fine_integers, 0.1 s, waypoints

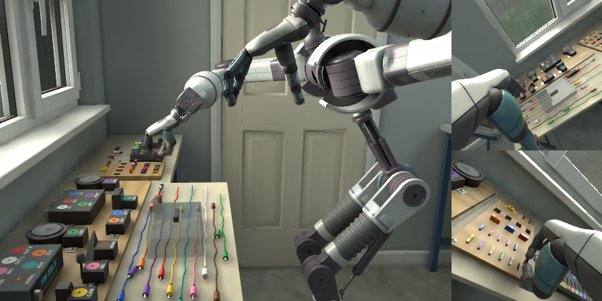R 710 -122 46, 5 -9 -99, 100 -3 6, 3, tips 24 39 133, 27 72 136, 9 54 85. L 362 582 369, 0 0 -100, -100 0 0, 119, tips 22 14 152, 30 -130 154, 6 -130 154. Base. Camera 445 1503 487, 0 -97 -25, -100 0 0
70952,-12176,4588,21845,21156,-365,336,2410,3912,13346,2687,7188,13565,878,5387,8535,36216,58181,36901,22141,-22234,17,11900,2152,1357,15193,2992,-12969,15357,582,-13018,15446,0,0,0

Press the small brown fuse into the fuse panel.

71921,-17136,7255,21908,21161,-385,0,2410,4411,13148,2787,6687,13365,878,5398,8012,36157,58134,36957,22223,-22213,1,11900,2151,1356,15193,2991,-12969,15357,582,-13018,15446,18,44,-8
